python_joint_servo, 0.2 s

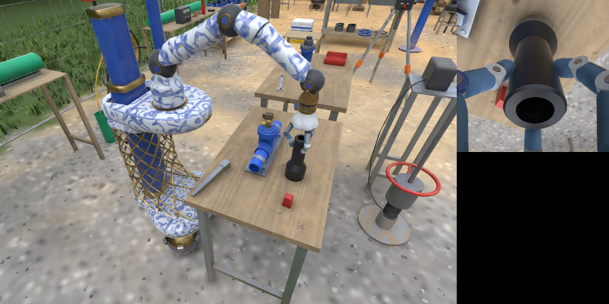R joints -6 54 -14 70 14 57 -10, 644 -21 854, 1 0 -100, 100 0 1, 42, tips 0 -27 146, 26 15 146, -25 15 145. Torso joints 516. Base. Camera 711 -794 1433, -33 70 -64, 91 41 -2
arm.servo_j([-0.102, 0.936, -0.248, 1.224, 0.236, 1.000, -0.176])
arm.gripper.move(0.042)
arm.move_thumb(0.000, -0.027, 0.146)
arm.move_index(0.026, 0.015, 0.146)
arm.move_middle(-0.025, 0.015, 0.145)
torso.move(0.516)
base.move(0.000, 0.000, 0.000)

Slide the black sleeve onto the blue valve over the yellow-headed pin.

arm.servo_j([-0.103, 0.934, -0.248, 1.223, 0.236, 1.003, -0.176])
arm.gripper.move(0.027)
arm.move_thumb(0.000, -0.001, 0.133)
arm.move_index(-0.007, -0.005, 0.125)
arm.move_middle(0.006, -0.004, 0.126)
